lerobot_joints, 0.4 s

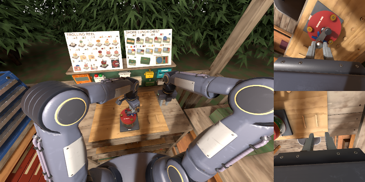R joints -11 13 -9 104 -20 65 11, 416 -249 214, 0 0 -100, 0 -100 0, 31. L joints -50 39 -18 92 -6 63 155, 416 -29 192, 0 0 -100, 89 46 0, 20. Torso joints 566. Base. Camera 54 -13 723, 71 -10 -70, -14 -99 0
{"right_j1.pos": -10.8, "right_j2.pos": 13.4, "right_j3.pos": -9.1, "right_j4.pos": 104.1, "right_j5.pos": -20.1, "right_j6.pos": 64.8, "right_j7.pos": 11.1, "right_grip.pos": 28, "left_j1.pos": -49.8, "left_j2.pos": 38.6, "left_j3.pos": -18.0, "left_j4.pos": 92.0, "left_j5.pos": -6.0, "left_j6.pos": 62.7, "left_j7.pos": 154.9, "left_grip.pos": 18, "t1.pos": 565.9, "forward.pos": 0.0, "left.pos": 0.0, "turn_left.pos": 0.0}

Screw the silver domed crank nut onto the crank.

{"right_j1.pos": -10.8, "right_j2.pos": 13.3, "right_j3.pos": -9.1, "right_j4.pos": 104.2, "right_j5.pos": -20.1, "right_j6.pos": 64.8, "right_j7.pos": 11.1, "right_grip.pos": 28, "left_j1.pos": -49.4, "left_j2.pos": 38.6, "left_j3.pos": -18.0, "left_j4.pos": 92.4, "left_j5.pos": -6.0, "left_j6.pos": 62.1, "left_j7.pos": 154.7, "left_grip.pos": 0, "t1.pos": 566.0, "forward.pos": 0.1, "left.pos": -0.1, "turn_left.pos": 0.0}
